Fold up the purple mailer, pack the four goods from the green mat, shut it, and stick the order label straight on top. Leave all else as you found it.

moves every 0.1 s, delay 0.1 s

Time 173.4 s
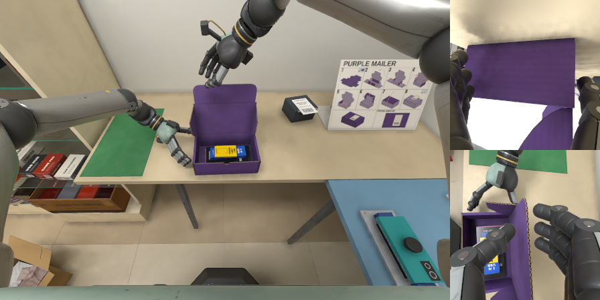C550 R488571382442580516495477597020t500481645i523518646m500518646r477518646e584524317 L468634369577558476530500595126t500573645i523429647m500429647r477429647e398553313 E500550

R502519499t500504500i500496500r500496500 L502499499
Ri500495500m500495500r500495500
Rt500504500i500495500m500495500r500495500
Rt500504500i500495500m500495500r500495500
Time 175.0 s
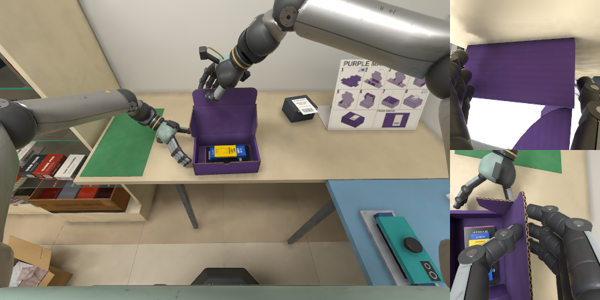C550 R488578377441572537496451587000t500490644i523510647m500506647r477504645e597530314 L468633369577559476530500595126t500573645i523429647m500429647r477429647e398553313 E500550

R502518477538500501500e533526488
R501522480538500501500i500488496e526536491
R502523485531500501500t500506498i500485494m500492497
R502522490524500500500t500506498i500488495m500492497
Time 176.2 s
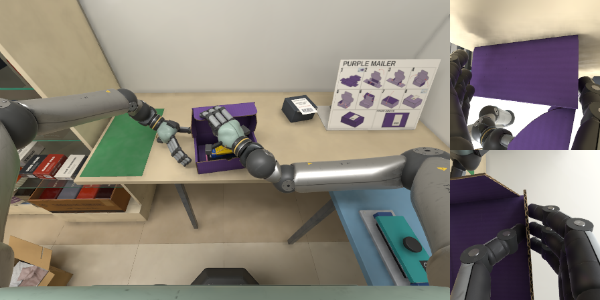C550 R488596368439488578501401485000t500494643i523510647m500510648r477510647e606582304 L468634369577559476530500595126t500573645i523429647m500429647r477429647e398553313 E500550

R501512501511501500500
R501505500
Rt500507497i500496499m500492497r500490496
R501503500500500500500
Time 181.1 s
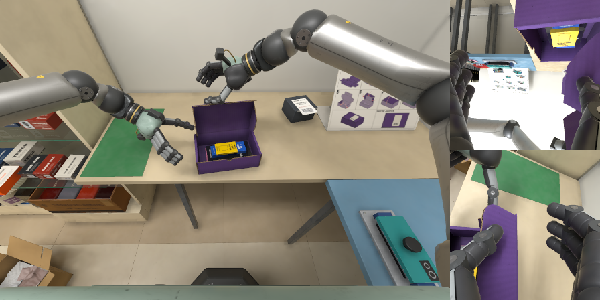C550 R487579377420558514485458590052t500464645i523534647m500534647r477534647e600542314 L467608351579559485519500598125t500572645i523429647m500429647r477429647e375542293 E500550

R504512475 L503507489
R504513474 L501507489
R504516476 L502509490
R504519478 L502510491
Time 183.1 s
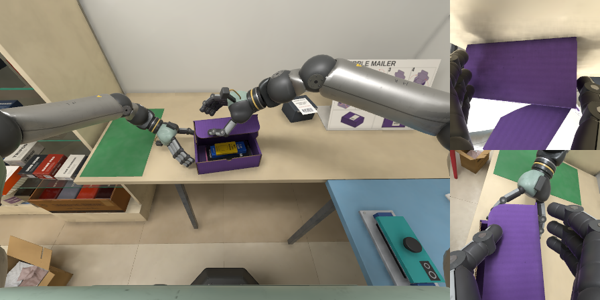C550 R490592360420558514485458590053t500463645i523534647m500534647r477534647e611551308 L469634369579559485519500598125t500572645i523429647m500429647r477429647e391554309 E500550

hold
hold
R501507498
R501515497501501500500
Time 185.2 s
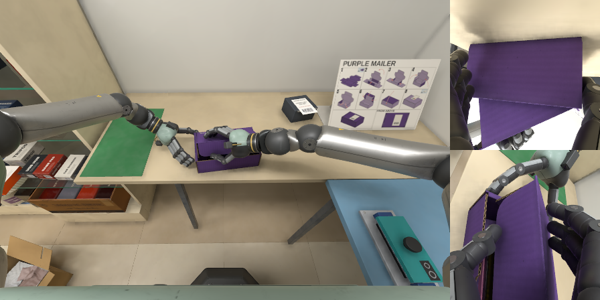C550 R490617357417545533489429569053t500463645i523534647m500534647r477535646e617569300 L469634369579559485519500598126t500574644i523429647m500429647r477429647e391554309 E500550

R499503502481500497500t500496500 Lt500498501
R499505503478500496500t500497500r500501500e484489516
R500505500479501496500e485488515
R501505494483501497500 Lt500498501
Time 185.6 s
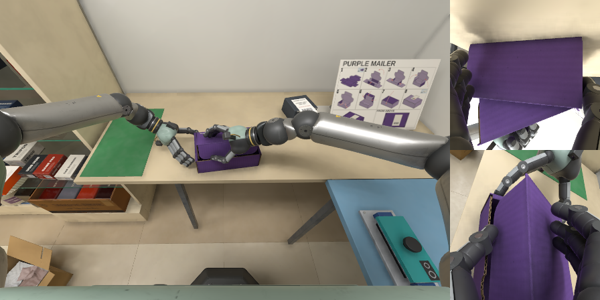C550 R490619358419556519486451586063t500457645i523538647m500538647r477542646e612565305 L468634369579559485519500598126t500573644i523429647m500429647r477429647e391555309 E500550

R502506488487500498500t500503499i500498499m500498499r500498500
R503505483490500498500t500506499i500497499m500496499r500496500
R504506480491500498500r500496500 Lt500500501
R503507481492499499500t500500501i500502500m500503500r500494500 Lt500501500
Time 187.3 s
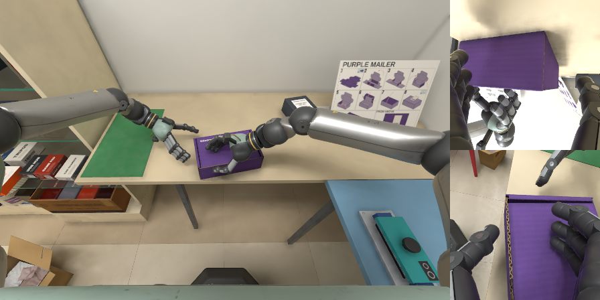C550 R492625347422562504484474595061t500460645i523538646m500539646r477533647e612565305 L465631372580559485519500598126t500573645i523429647m500429647r477429647e392552309 E500550

R500474498r500503500e499479501 L501475498e502479501
R500475499r500506500e499479501 L500475498e502479502
R500477499e498479501 L500477499e503480502
R500477499r500504500e499479501 L500478499e503480502
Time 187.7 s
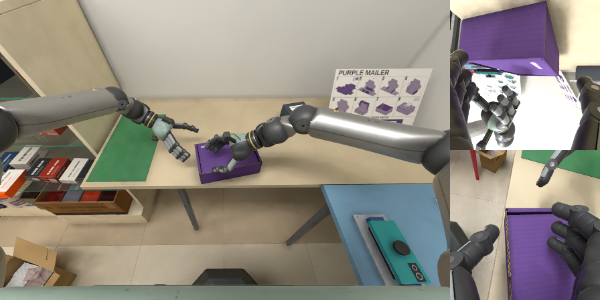C550 R492623347422562504485474595061t500460645i523538646m500539646r477536647e612565305 L465630372580559485519500598126t500573645i523429647m500429647r477429647e392552309 E500550

R501480499e499480501 L501480499e504482502
R501481499e499481501 L501480499e504482502
R500480499e498482501 L501480499e503482502
R500483499e498484501 L500483498e503484502
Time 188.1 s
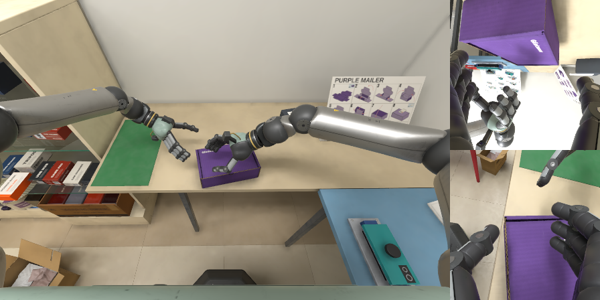C550 R492623347422562504485474595061t500460645i523538646m500539646r477538647e613564305 L465629372580559485519500598126t500573645i523429647m500429647r477429647e392551309 E500550

R500490499e498486501 L500489498e505488503
Re498492501
R501499499
hold
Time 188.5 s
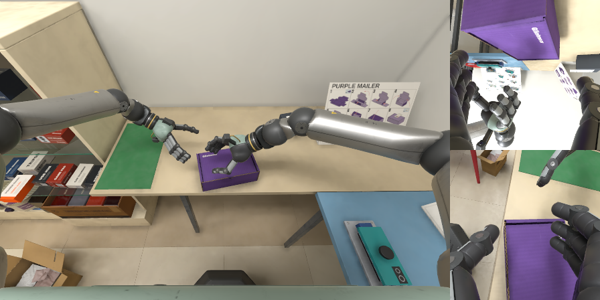C550 R492625347422562504484474595061t500460645i523538646m500539646r477538647e612565305 L465632372579559485519500598126t500573645i523429647m500429647r477429647e392553309 E500550

hold
hold
R518499510508503495500t500503500i500497500m500497500r500497500 L498499497500496505500t500497500i500502500m500503500r500502500
R536501521516505490500t500507500i500493500m500493500r500493500 L497499496500493509500t500493500i500506500m500506500r500506500
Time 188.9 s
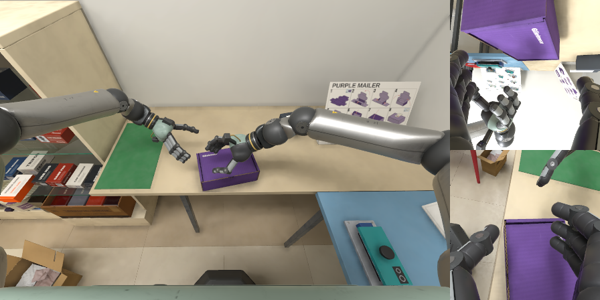C550 R497625351425565512486467593059t500461645i523537646m500538646r477537647e614564304 L464632372577563488515501599123t500571645i523430647m500431647r477430647e391552308 E500550

R543501524519506489500t500510500i500490500m500490500r500490500 L497498495499492510500t500490500i500509500m500509500r500509500
R543501524519506489500t500512500i500489500m500489500r500489500 L498498496499491511500t500490500i500510500m500510500r500510500
R543502525519506489500t500512500i500489500m500488500r500488500 L497499497500491511500t500491500i500510500m500511500r500510500
R542503524518506489500t500503499i500499500m500499500r500498500e514494486 L496499497500492510500i500510499m500511499r500510499
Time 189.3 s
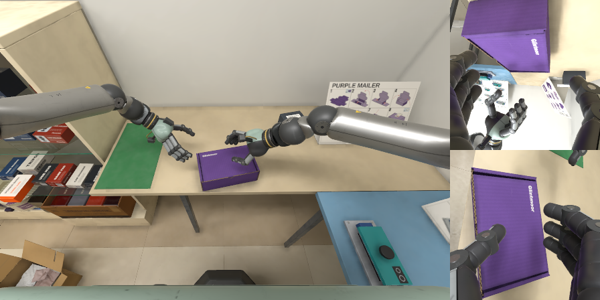C550 R514626361437570534486447584038t500471645i523526646m500527646r477526647e622561297 L463631371569573496503503600102t500561645i523441647m500442647r477441647e387548306 E500550

R543503525518506488500t500507498i500497499m500497499r500496499 L496500496499492511500t500494500i500510500m500511500r500510500
R543502525518506489500t500503500i500499500m500498500r500498500 L496499496499491511500t500494500i500511500m500511500r500510500
R543504523517506490500t500504500i500496500m500496500r500496500 L497499496500491511500t500493499i500511500m500511500r500511500
R543505522516506491500m500496501 L497499496500492511500t500492499i500511500m500512500r500511500
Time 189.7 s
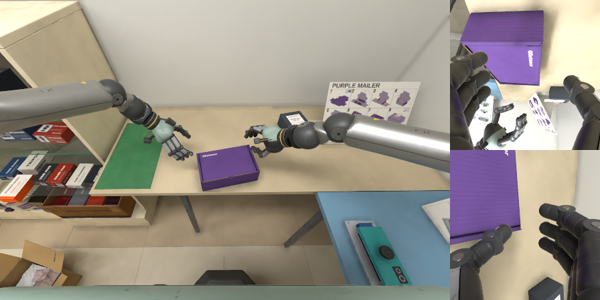C550 R533628373452567557483429569030t500476645i523524646m500524646r477523647e629561289 L461632370556583503490503599082t500555646i523454647m500455647r477453647e386544304 E500550

R544506522514506493500t500502500i500499500m500499500r500499500e512504483 L497499496499492511500t500491500i500510500m500505500r500511500
R544507521513506494500t500506498i500498499m500497499r500497499e509502486 L497500496499492511500t500491500i500505500m500505500r500505500
R546508521512506495500t500500501i500499500m500499500r500499500 L497500496499492511500t500490500i500504500m500503500r500504500
R545508519510506496500t500502500m500498500r500498500 L497500496499491510500t500490500
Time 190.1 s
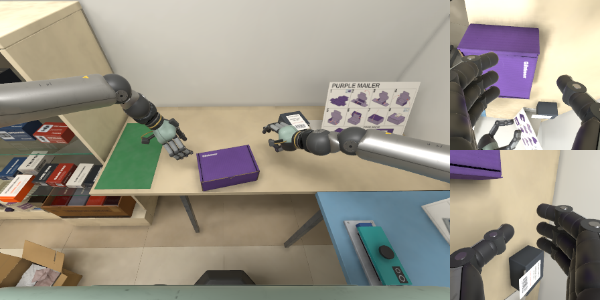C550 R555632384465557574481418554024t500479644i523522646m500521646r477520646e633562282 L459633369539592508476502597064t500544645i523462647m500462647r477462647e387541306 E500550

R545509518508506498500t500498501i500501501m500500501r500501501 L497500496500491510500t500500499i500502500r500503500
R546510517508506499500i500499500r500501500 L497499496500492511500t500497499i500504499m500504499r500504499
R546511516507505500500i500499500 L496500496499492511500t500498500i500501500m500501500r500501500
R546512516505505501500i500499500 L497500496499492511500t500498500i500501500r500501500
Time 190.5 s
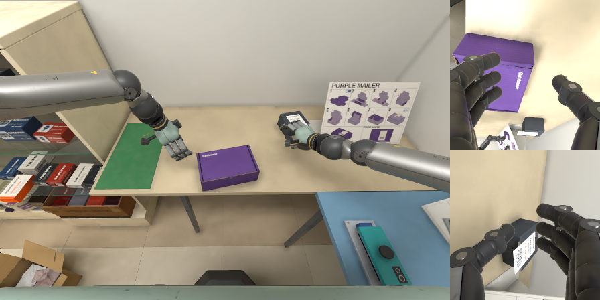C550 R573636391471550581483414548025t500478645i523522646m500521647r477521646e636565277 L457633368525596511465498594058t500541645i523465646m500465646r477465646e391538308 E500550

R547512516504505501500e500504498 L497500497500492511500t500494500i500502500m500502500r500502500
R545511515504505501500e498504502 L497500497500492511500t500497500i500499500m500499500r500499500
R544511515505505501500 L496500496499491511500t500498500i500499500
R541513516504504501500 L496500496499491511500m500499500
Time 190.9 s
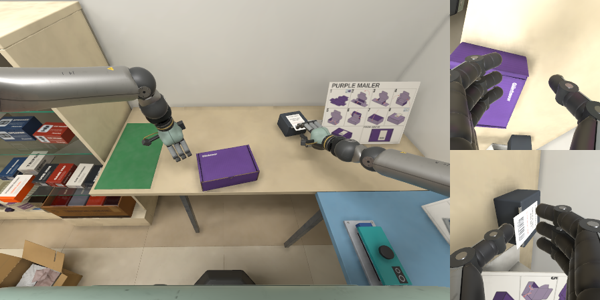C550 R593642399476545586488411543025t500478645i523521646m500521647r477521646e635568276 L456633367507599513454492589055t500538645i523465647m500464646r477465647e398535312 E500550

R526513519503503501500 L496500497499492511500e523494511
R510513520 L496500497499492510500e525494511
R501509512 L497500498500495506500
hold
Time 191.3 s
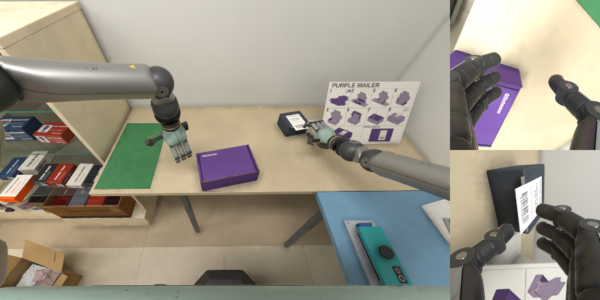C550 R600647406478543588490409541025t500478645i523521646m500521647r477521646e631572281 L454633366493599512447486583056t500538645i523464647m500464646r477464647e406532316 E500550

hold
hold
R499498499
hold
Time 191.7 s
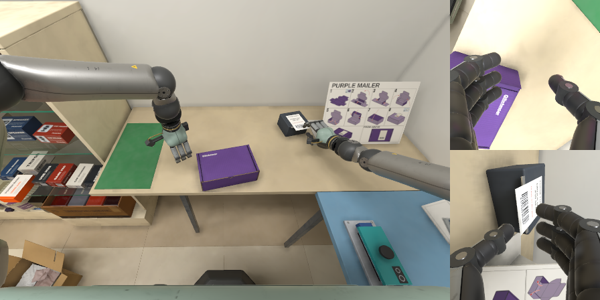C550 R601647406478542588490409541025t500478645i523521646m500521647r477521646e631572281 L454633366493599512447486583056t500538645i523464647m500464646r477464647e406532316 E500550

R498499500
R498498500
hold
hold
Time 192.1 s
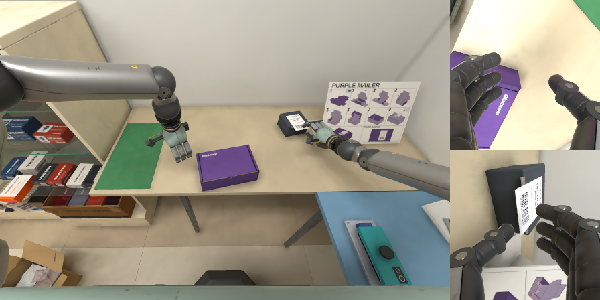C550 R600647407478542588490409541025t500478645i523521646m500521647r477521646e631572281 L454633366493599512447486583056t500538645i523464647m500464646r477464647e406532316 E500550

hold
R497505505i500501500m500499499
R495512512t500503499i500499500m500497499r500499500
R494513515t500501500m500498500
R495510515t500503500i500496500m500497500r500496500
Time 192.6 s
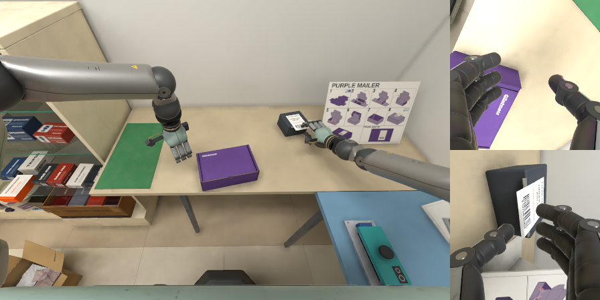C550 R599650410478542588490409541023t500479644i523521646m500519646r477521646e627576286 L454633366493599512447486583056t500538645i523464647m500464646r477464647e406532316 E500550

R495505514i500499500m500499500r500499500
R495501513t500505498i500498499m500498499r500498499
R497499507t500501500i500498500m500499500r500498500
Rt500501500i500499500r500499500
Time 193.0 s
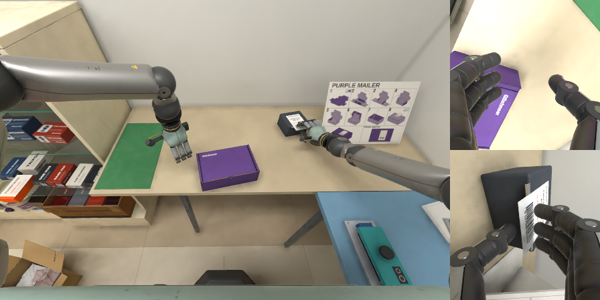C550 R598653416478542588490409541018t500482644i523519646m500517646r477518646e622579290 L454633366493599512447486583056t500538645i523464647m500464646r477464647e406532316 E500550

Rt500503499i500498500m500498500r500498500
Rt500501501i500499501r500499501
Rt500503501i500496501m500496501r500496501
Rm500496500r500496500
Rt500504501i500495500m500496501r500494500
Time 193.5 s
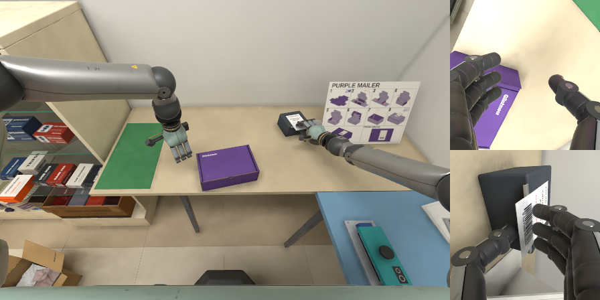C550 R597653417478542588490409541014t500484645i523516647m500515647r477516647e622579290 L454633366493599512447486583056t500538645i523464647m500464646r477464647e406532316 E500550

Rt500505500i500494500m500494500r500494500
Rt500505500i500494500m500495500r500495500
Rt500506500i500494500m500494500r500494500
Rt500505500i500494500m500494500r500494500
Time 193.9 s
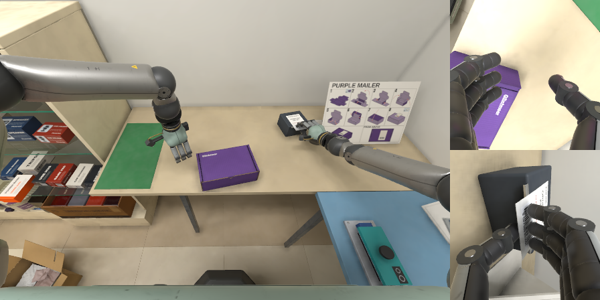C550 R597653417478542588490409541003t500488645i523510647m500509647r477509647e622579290 L454633366493599512447486583056t500538645i523464647m500464646r477464647e406532316 E500550

R499498499t500505500m500498500 Lt500498500i500502500m500502500r500502500
R499494499t500503499i500498499m500498499r500498499 L502500500t500495500i500505500m500505500r500505500
R499489498t500506497i500497498m500497498r500498498e502492501 L504500502
R500481496t500509495i500496497m500495497r500496497e507487498 L505499503t500495500i500505500m500505500r500505500
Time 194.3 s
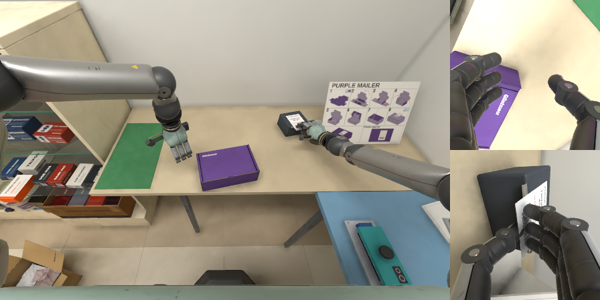C550 R598651417478542588490409541000t500490646i523507647m500507647r477507647e623577290 L455634366493599512447486583051t500536645i523467647m500467646r477467647e408532316 E500550

R500475494e510486495 L505499502500501500500t500495500i500504500m500505500r500505500
R501468492t500508496i500496499m500494498r500496499e513483490 L505499501t500497500i500501500m500501500r500501500
R499464493e512483490 L505498502500501500500t500494499i500503500m500503500r500503500
R493468491t500506498e510485492 L505499502t500498500i500501500m500501500r500501500
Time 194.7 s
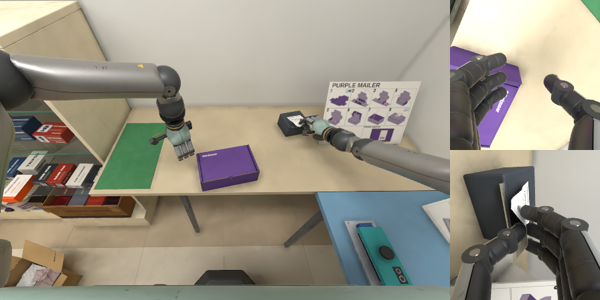C550 R598640414479542588490409541000t500493644i523503645m500507647r477503645e629569285 L457633368492599512447486584043t500531645i523470647m500471646r477471647e410533317 E500550

R484472489e508488493 L505500503t500497500i500502500m500502500r500502500
R470481483500500500500m500492497e506493493 L505500503500501500500t500501500m500501500
R458490478e502498498 L505499503
R451493475501501500500e500500500 L504499502t500501500
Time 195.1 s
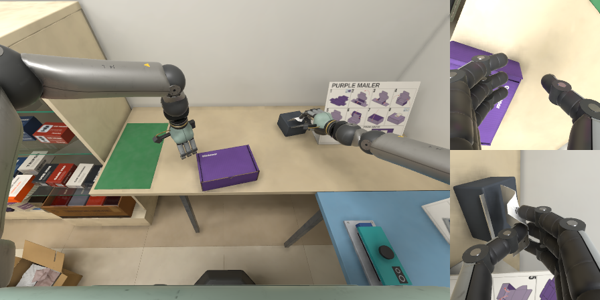C550 R589631409479543588490409541000t500494644i523502645m500507647r477502645e633565281 L460634369492599511449486585039t500529645i523472647m500472646r477472647e413533319 E500550

R449494475 L505499502
R448496474 L505499503501501500500
R449495474501500501500 L505499503r500499500
R451496474e491507511 L505499502
